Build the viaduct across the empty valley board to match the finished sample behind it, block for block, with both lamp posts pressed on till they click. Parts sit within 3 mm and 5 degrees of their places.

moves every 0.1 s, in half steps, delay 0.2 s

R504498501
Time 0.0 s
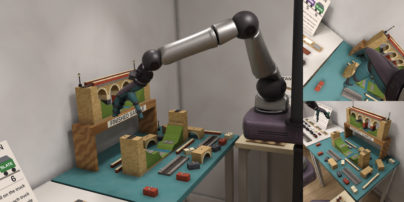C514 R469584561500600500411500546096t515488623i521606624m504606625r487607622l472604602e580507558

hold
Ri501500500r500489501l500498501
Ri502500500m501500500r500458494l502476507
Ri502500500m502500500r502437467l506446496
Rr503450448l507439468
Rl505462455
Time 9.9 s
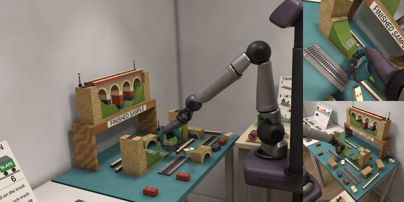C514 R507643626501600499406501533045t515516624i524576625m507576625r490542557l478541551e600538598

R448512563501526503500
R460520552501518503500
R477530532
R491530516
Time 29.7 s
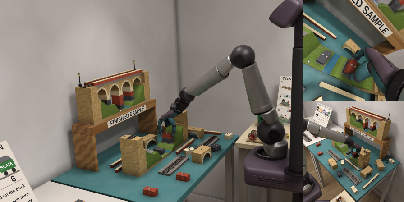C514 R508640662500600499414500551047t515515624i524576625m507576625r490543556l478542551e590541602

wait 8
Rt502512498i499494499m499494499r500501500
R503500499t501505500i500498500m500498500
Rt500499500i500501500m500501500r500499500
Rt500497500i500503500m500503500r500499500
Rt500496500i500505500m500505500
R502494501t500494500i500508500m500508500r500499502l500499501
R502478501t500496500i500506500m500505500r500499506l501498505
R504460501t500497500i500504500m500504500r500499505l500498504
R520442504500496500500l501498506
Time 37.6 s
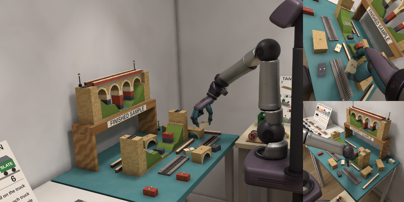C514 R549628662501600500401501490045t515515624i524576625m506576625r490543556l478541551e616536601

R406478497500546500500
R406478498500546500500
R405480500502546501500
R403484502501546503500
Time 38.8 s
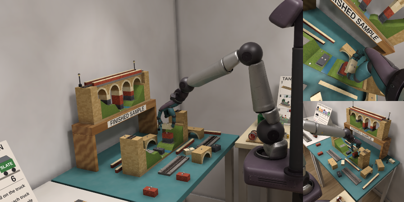C514 R508629661501600500414501550045t515515624i524576625m506576625r490543556l478541551e596539602

hold
hold
R502500501
R502502501499500502500
R502506501499498504500
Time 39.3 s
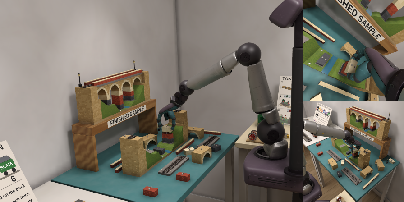C514 R508631661500600500414500551045t515515624i524576625m506576625r490543556l478541551e596539603

R502508501
R504510501
R504512501500500500500
R504512501
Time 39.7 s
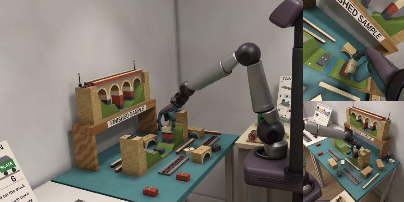C514 R508633661499600500413499550045t515515624i524576625m506576625r490543556l478541551e595539604

R502508501
hold
R503502499
hold
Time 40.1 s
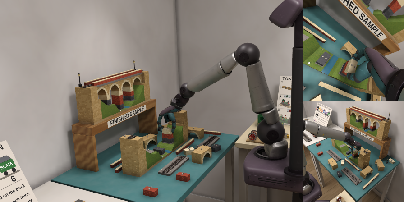C514 R508634662499600500413499550045t515515624i524576625m506576625r490543556l478541551e595539604

hold
Rt500508499i500496499m500496499
R502500501t500501500i500499500m500499500
Rt500498500i500502500m500502500
R503498499t500496500i500504500m500504500
Rt500493500i500509500m500508500r500499502l500499502
R503494499t500495500i500507500r500498504
R502480501t500498500r500496505l501498505
R502462501500498500500t500499500i500502500m500503500r500498506l501499503
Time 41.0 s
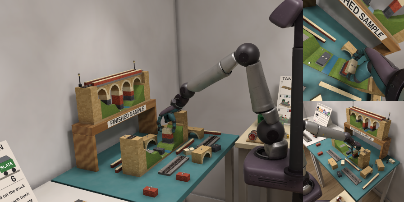C514 R508634661499600500413499550058t515509624i524583626m507582625r490543557l478541552e595539604

R520444496500488500500r500500504
R544442489500478500500r500501503l500500502
R564456483500466500500r500500502
R575480478500458500500r500500502
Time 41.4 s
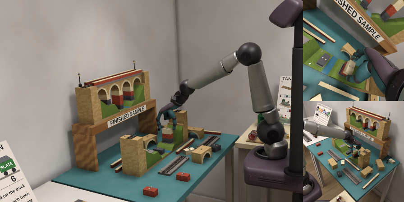C514 R509628661499600500412499547063t515508624i524585626m507586625r490540563l479540556e601538603

R577498477500454500500r500500502l500500502
R577508477500452500500
R576510479500452500500
R576514481500452500500
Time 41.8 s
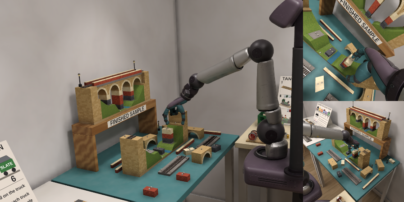C514 R521624657499600500403499524063t515507624i524586626m507586625r490540566l478539558e612536603

R574516480500452500500
R575518478500452500500
R575518478501452498500
R575520478499452497500
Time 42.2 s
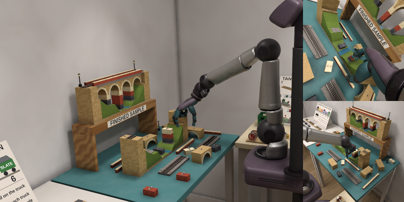C514 R534627654499600500400499496063t515507624i524586626m507586625r490541566l478539559e616536601

R572522480499452497500
R572524480498452499500
R570528481500452500500
R571530481500452500500
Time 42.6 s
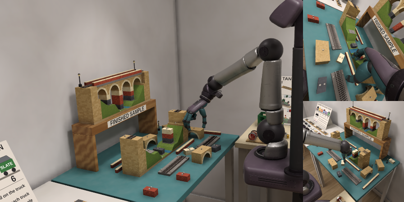C514 R546630650500600500405500468063t515507624i524586626m507586625r490541566l478539559e617536601

R570536481501452498500
R567540482501454498500
R558550483501460498500
R546556488500470500500
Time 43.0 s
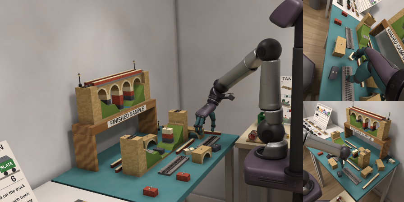C514 R558636647499600500418500442063t515507624i524586626m507586625r490541566l478539559e615536602

R528554492500482500500
R514546496
R504528499
hold
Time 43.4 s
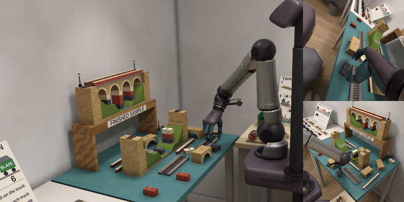C514 R566645644499600500429500429063t515507624i524586626m507586625r490541566l478539559e609536607

hold
R500500500
hold
R500502500
R502510501
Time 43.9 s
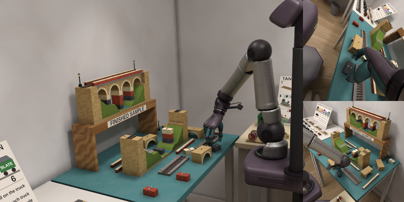C514 R566648644500600500430500429063t515507624i524586626m507586625r490541566l478539559e608537608

R502520501
R502528501498500499500
R502530501t500505500i500495500m500495500
R502526501
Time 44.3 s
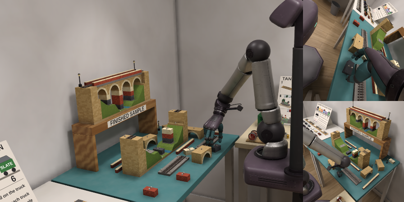C514 R566650644500600500430500429063t515507624i524586626m507586625r490541566l478539559e606537609

R502520501t500505500i500495500m500495500
R501512498t500504500i500495500m500495500
Rt500504500i500495500m500495500
Rt500504500i500495500m500495500
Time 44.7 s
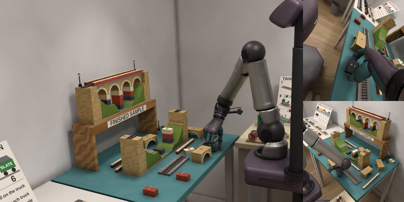C514 R566654645500600500429500429052t515513624i524579626m507580625r490541566l478539559e602538612

Rt500499500i500495500m500495500
Rt500503500i500498500m500499500
Rt501510499i499497499m500498499r500500498l501500499
Rt501517498i499496499m500496499r500500497l501500497
R502496501i499494499m500494498
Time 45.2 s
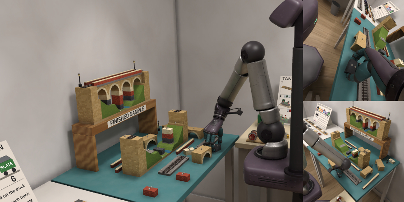C514 R566655644500600500430500429048t515513624i524575626m507576625r490541566l478539559e602538612

R502482501t501515498i499491499m499492498r500500497l501500497
R500464500500502500500r500500497
R487442496500508500500l500500498
R472428491500514500500r500500497l500500498
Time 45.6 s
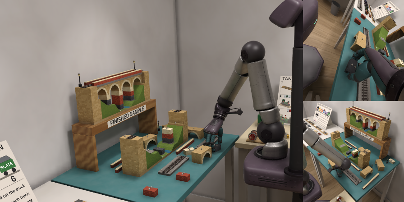C514 R566653645500600500430500429045t515516624i524576625m506576625r490540562l479539556e604537611

R451422484500526500500
R434422478500536500500r500501497l500501498
R420430474500544500500
R415436472500546500500
